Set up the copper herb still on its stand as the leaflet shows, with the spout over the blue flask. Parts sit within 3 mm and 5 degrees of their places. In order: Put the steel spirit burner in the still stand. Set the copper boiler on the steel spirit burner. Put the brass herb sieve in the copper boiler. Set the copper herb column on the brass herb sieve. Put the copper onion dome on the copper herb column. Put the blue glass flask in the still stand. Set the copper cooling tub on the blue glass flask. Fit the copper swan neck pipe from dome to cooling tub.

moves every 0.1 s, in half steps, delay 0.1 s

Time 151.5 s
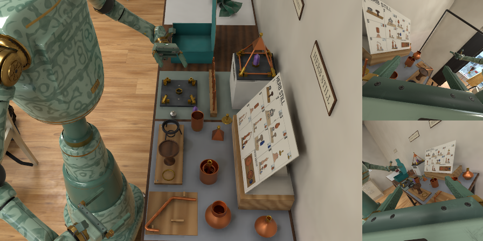C549 R448763394567507574573513433110e363722393 L491769564537507407413467463110e415719610

hold
R507494498499502501500 L507500496501500501500
R517486497499504504500 L521500490504500501500
R532478495493512516500 L539502479517498511500
R548472488488524533500 L557502469534494522500
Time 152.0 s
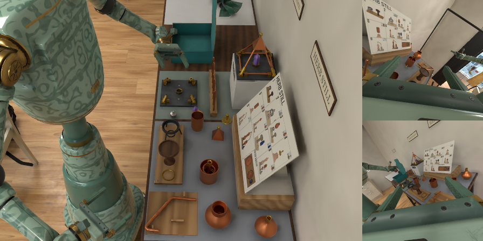C549 R452760393569512572570515430110e362721392 L495770562537514408415466461110e418719610

R555468483484532543500 L562494465547490529500
R553466482481536546500 L557484464554488530500
R548468482481536543500 L545472465551490527500
R542472482484532537500e498458459 L528466471544490526500
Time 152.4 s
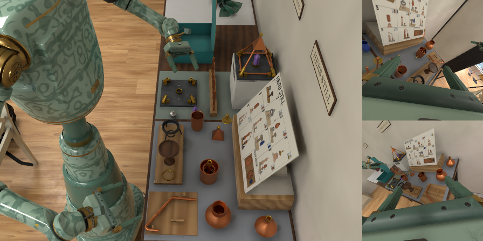C549 R462754390575539554548524416110e356717390 L506768555536548420424466445110e424710617

R536474485487528534500e513456457 L512464476540492525500
R534474488487528534500e526452453 L498462479540492525500e572406517
R534472488485528536500e540454453 L484460482540492525500e554434505
R535470489485528538500e556462459 L471460484543490525500
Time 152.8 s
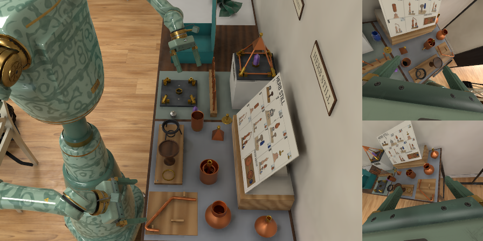C549 R471749387569565531521523405110e361705378 L507759549528577443433473431110e443687624

R535466489484532543500 L459460482549488527500
R538462489481536546500 L449460478553488532500
R538460489480538547500 L439466477556488534500
R539454494481536546500 L433472472553488532500
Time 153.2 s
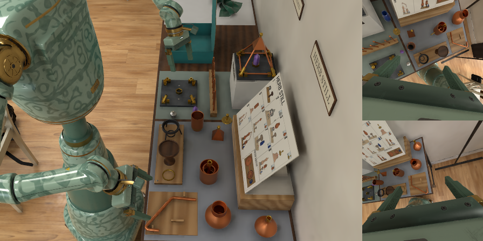C549 R477742386553584510495515401110e373701373 L498752545516594471442485420110e449687621

R544446503484532540500e629460499 L430478457544490526500
R543444511488524530500e613448501 L435482449530494521500
R534452511493512516500e575452500 L454488453516498512500
R523468511e540468499 L475494465
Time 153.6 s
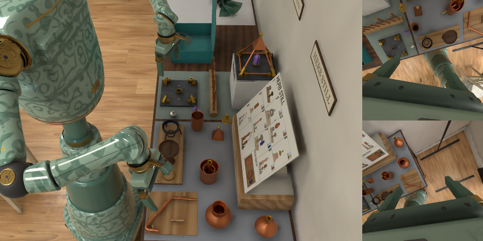C549 R486732386530595492472501404110e398693372 L486748537501600499448500414110e462692608

R510484507e517484500 L487496482
L494498494
hold
hold
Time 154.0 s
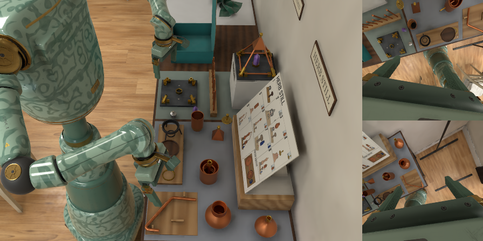C549 R488729387529595492472500404110e404689372 L483747534500600500448500414110e466694604

B501500502
B504501510
B510504524
R501500501499500501500 B517506539
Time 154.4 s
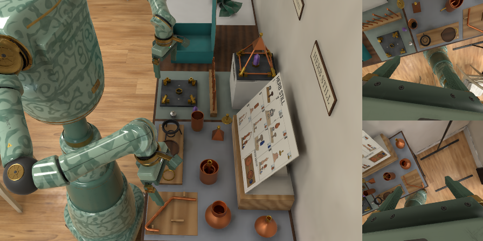C549 R492729390530595493475501403110e409689373 L484747536500600500451500413110e464694606

B521508550
B523509555
B523509554
B521507549
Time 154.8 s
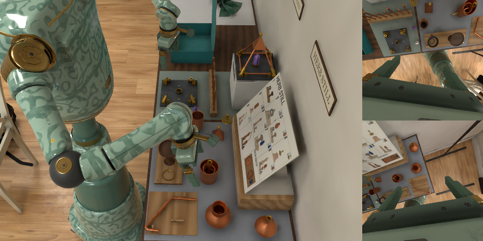C549 R516729406529596496488500401110e431689377 L488747550500600500463500407110e459694614

B516505538
B510504524
hold
R496498499
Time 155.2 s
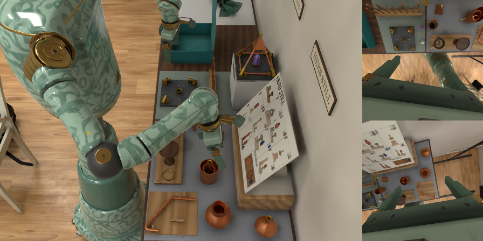C549 R531729419529596499498500400110e452689383 L489747560500600500472500404110e453694622

hold
hold
hold
hold
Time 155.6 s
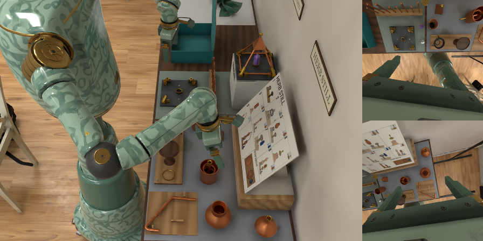C549 R530729419530595499498500400110e453689383 L488747559500600500472500404110e453694622

hold
hold
hold
hold
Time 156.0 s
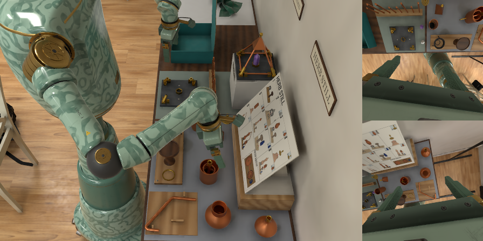C549 R530729419530595499498500400110e453689383 L488747559500600500472500404110e453694622

hold
R500502500 L500502500
R500508500e500504497 L500508500e501506501
R497516500e501510496 L497516500e503512503
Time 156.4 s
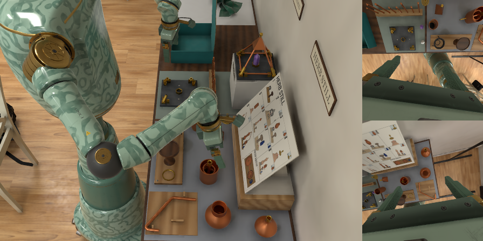C549 R530730419530595499498500400110e453689383 L489748559500600500472500404110e453694622

R497524500e501518496 L499524501e503520503
R500532500e500526497 L500532500e501528501
R501540501e501534499 L500540500e501534501
R500548500e501540499 L500548500e501540501
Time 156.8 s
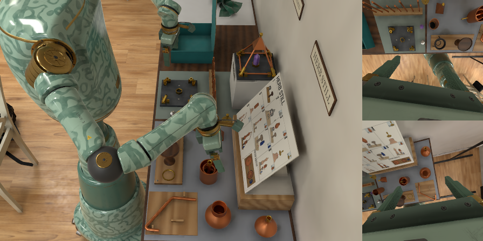C549 R530736419530595499498500400110e453692382 L488754559500600500472500404110e454698623

R497554500e500544497 L499554501e501544501
R500552500e500544497 L500554500e501544501
R500546500e501542499 L500546500e501544501
R500544500e501542499 L500544500e501544501
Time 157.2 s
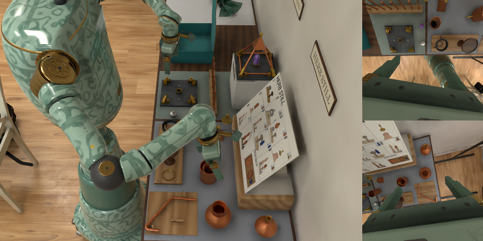C549 R530747419530595499498500400110e453701382 L489765559500600500472500404110e454707623

R499544501e501542499 L497544500e501542501
R497544500e501542499 L497544500e501542501
R499544499e501542499 L500544500e503542500
R500542500e501540499 L500542500e503542500
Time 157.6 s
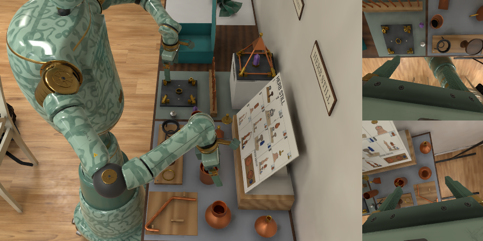C549 R530756419530595499497500400110e453710382 L488774559500600500472500404110e454716623

R500540500e501540499 L500540500e503540500
R500538500e501536499 L500538500e503538500
R497540500e501538499 L499540499e503538500
R499538501e501536499 L499538499e504538501
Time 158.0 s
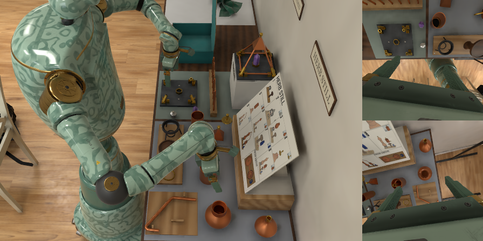C549 R530765419530595499498500400110e453719381 L488783559500600500472500404110e455724623

R499540501e503538497 L500538500e503540503
R500544500e503542497 L499542501e503542503
R500542500e503542497 L499542501e503542503
R499544499e503544497 L500544500e504544501
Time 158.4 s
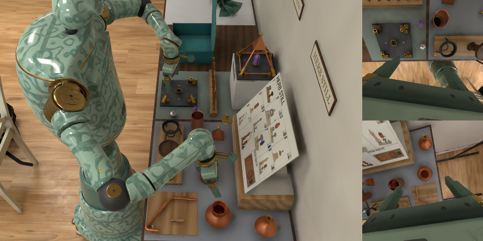C549 R530774419530595499497500400110e453727381 L488792559500600500472500404110e455733624

R499544499e503544497 L500546500e504546501
R500544500e503544497 L499546499e504546501
R500544500e504544499 L497544500e504544501
R500542500e503542497 L499542501e504542501
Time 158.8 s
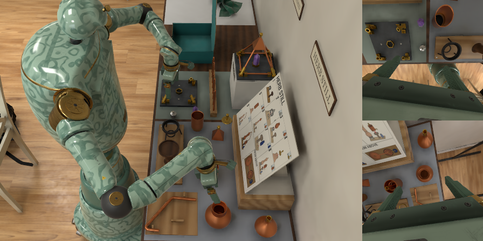C549 R530783419530595499498500400110e454736380 L488801559500600500472500404110e456742624

R499544499e503542497 L499544501e504544501
R497542500e504542496 L500542500e504544501
R499544501e504542496 L500544500e506544503
R500544500e506544497 L500544500e506544503
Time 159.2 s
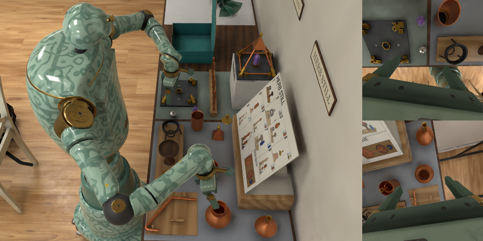C549 R530793419530595499497500400110e454745379 L488811559500600500472500404110e457751624

R500546500e504544496 L500546500e506544503
R500544500e504544496 L500544500e506544503
R500538500e504540496 L499540499e506542503
R499532499e504536496 L500532500e506538503
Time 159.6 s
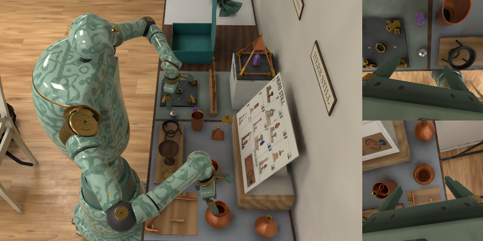C549 R530803419530595499498500400110e455756378 L488821559500600500472500404110e459763625

R497526500e504532496 L499524501e507532504
R499516501e504522496 L499516501e506522503
L499510499
L500502500
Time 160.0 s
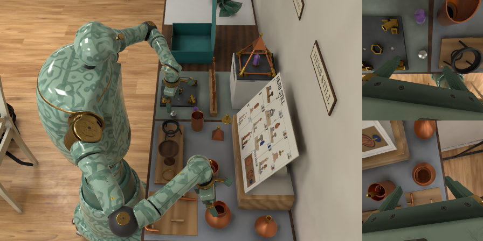C549 R530807419530595499498500400110e456761377 L489825559500600500472500404110e460767626

hold
hold
hold
R500502497 L500502500
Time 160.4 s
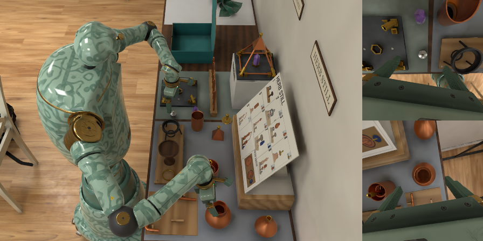C549 R530807419530595499498500400110e456761377 L489825559500600500472500404110e460767626

R505500491 L511500500
R512494484500500500476 L523496502500500500460
R521474478 L527482509500500500460
R521458478 L521472512500500500460
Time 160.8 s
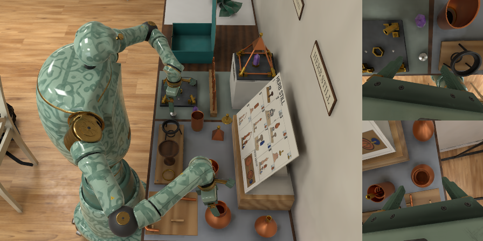C549 R533805416530595499497500400086e456760377 L492823560500600500472500404070e461767625

R505460491 L496484504500500500460
R489478506 L472504495
R478510517 L470518491
R476534522 L483522492
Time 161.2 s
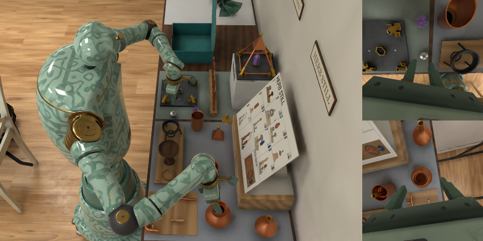C549 R533799416530595499497500400086e457757377 L490822560500600500472500404030e460766626

R486540517 L494518494
R496528510 L499510499
R500514503
R500508500
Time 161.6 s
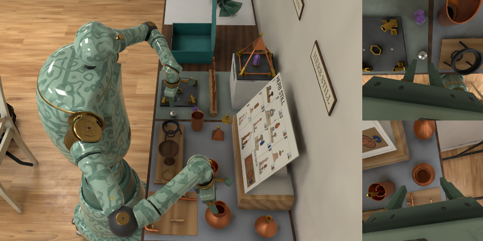C549 R530806419530595499498500400086e456760377 L489825559500600500472500404030e460768625

hold
hold
hold
L497514500500502500500
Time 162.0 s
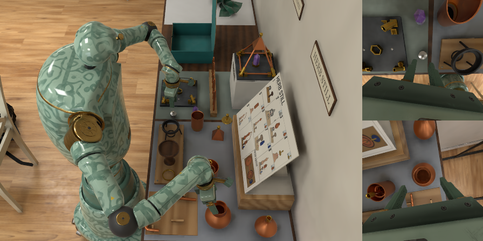C549 R530807419530595499498500400086e456761377 L489825559500600500472500404030e460768625

L497528500
L497548500
L500560500499500499497
L499554499
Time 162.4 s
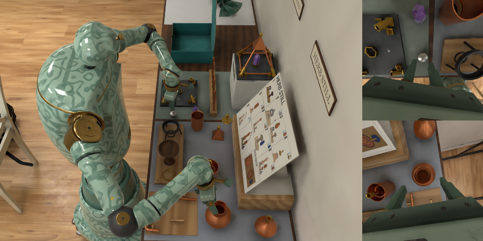C549 R530807419530595499498500400086e456761377 L488833559500600500471500404028e459770625

L499538499500502500497
L500526500
L500518500500500500497
L499510501
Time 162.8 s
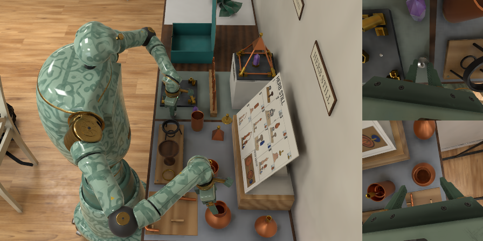C549 R530807419530595499498500400086e456761377 L488841559500600500470500405021e458774624

hold
hold
L500500500500500500497
hold
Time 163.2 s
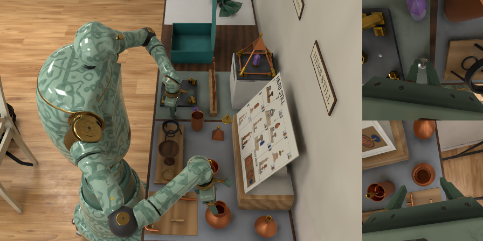C549 R530807419530595499498500400086e456761377 L488841559500600500470499404019e457774624

L500502500500500500497
hold
L500502500500500500497
hold
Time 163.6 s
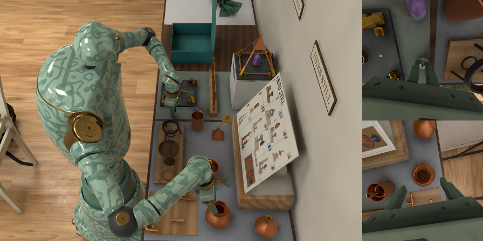C549 R530807419530595499498500400086e456761377 L489841559500600500470500404013e457774624

R500500500 L499502501500500500497
hold
L499504501500500500497
hold
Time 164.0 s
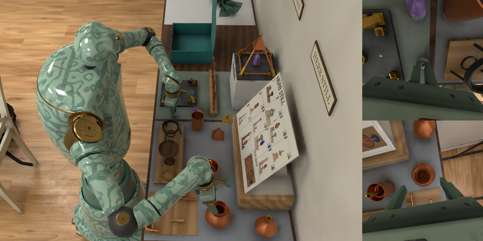C549 R530807419530595499498500400086e456761377 L489841559500600499470500404009e457774624

hold
hold
L500492500
L499478499
L498452490
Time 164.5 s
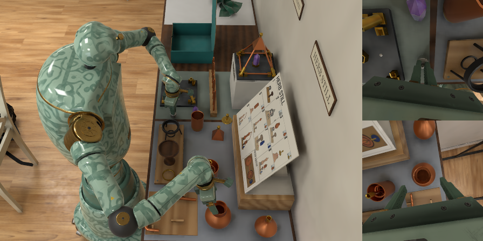C549 R530807419530595499498500400086e456761377 L488840559500600500470499404009e457774624

L498432479
L499418458
L495416436
L491432417e578490442
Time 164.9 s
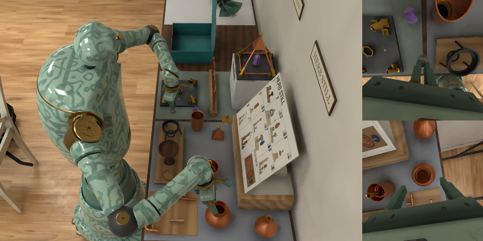C549 R530807419530595499498500400086e456761377 L488826553500600499470499404009e462771622

L490450404e589482425
L491478408500498500500e581480422
L491502420e561486428
L495514445500500500500e537494450
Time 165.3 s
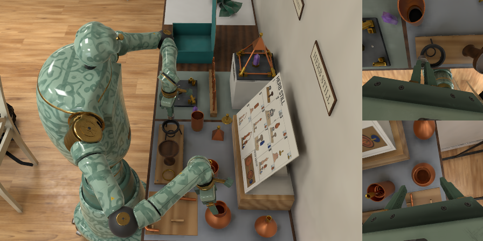C549 R530807419530595499498500400086e456761377 L486818534500600500471500404009e479767608

L497514472e518498473
L498510490e507498490
L499506496e504494499
L500502497
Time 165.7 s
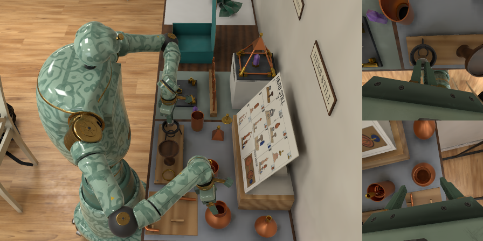C549 R530807419530595499498500400086e456761377 L486820528500600500471500404009e485766601

hold
hold
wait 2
R503510500 L500514500
R508524500500502500500 L500530500
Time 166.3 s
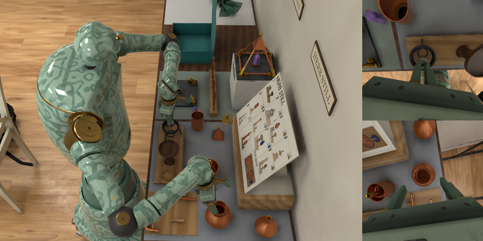C549 R530807419530595499498500400086e456761377 L486821528500600500471500404009e485766600

R516546501 L500548500499500499500
R521560501 L500560500e489524500
R518558501500500497500 L500556500e496514499
R514546500 L500542500e497508497
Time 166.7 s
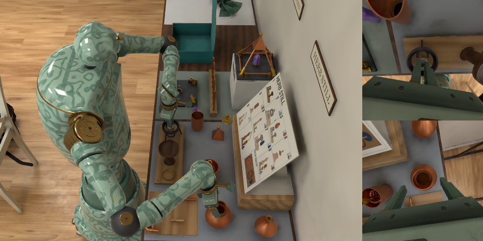C549 R533816419529596499497500400086e457765379 L486830528500600500471500404009e483770600

R510532498 L500528500
R506522500500500500460 L499518501
R503512503500500500460 L499512501
R501504501500500500460 L500506500
